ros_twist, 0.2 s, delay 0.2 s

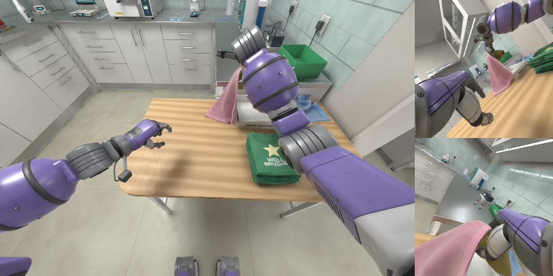R 705 -166 1015, 23 -13 -96, 85 -46 27, 8, tips 15 31 123, 15 63 124, 6 45 63, -10 43 56. L 477 152 917, 47 -33 -82, -67 47 -57, 24, tips 15 -19 124, 15 -74 126, 6 -44 74, -10 -40 66. Base. Head 0 52. Camera 161 0 1309, 62 0 -78, 0 -100 0

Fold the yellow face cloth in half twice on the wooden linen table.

right_twist: {linear: {x: -0.035, y: 0.088, z: 0.081}, angular: {x: -0.11, y: -0.24, z: -0.02}}
right_gripper: {position: 0.000}
right_thumb: {thumb_x: 0.000, thumb_y: 0.000, thumb_z: 0.000}
right_index: {index_x: 0.000, index_y: 0.000, index_z: 0.000}
right_middle: {middle_x: 0.000, middle_y: 0.000, middle_z: 0.000}
right_ring: {ring_x: 0.000, ring_y: 0.000, ring_z: 0.000}
left_twist: {linear: {x: 0.000, y: 0.000, z: 0.000}, angular: {x: 0.00, y: 0.00, z: 0.00}}
left_gripper: {position: 0.024}
left_thumb: {thumb_x: 0.000, thumb_y: 0.000, thumb_z: 0.000}
left_index: {index_x: 0.000, index_y: 0.000, index_z: 0.000}
left_middle: {middle_x: 0.000, middle_y: 0.000, middle_z: 0.000}
left_ring: {ring_x: 0.000, ring_y: 0.000, ring_z: 0.000}
cmd_vel: {linear: {x: 0.000, y: 0.000}, angular: {z: 0.00}}
head: {pan: 0.00, tilt: 0.00}
